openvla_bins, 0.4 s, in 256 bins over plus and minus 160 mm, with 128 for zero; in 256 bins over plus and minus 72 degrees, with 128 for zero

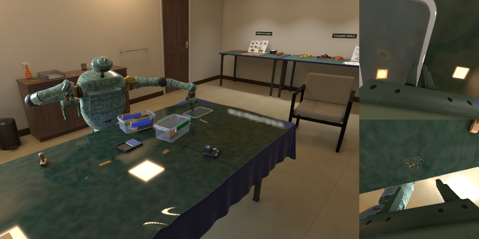R -728 -22 1690, 1 93 37, -70 27 -67, 84. L 113 -94 2311, 2 93 37, -73 -24 64, 11. Base. Camera 800, -1 -93 -38

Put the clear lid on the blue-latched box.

128 128 128 128 128 128 194 113 108 110 128 129 128 1 128 128 128
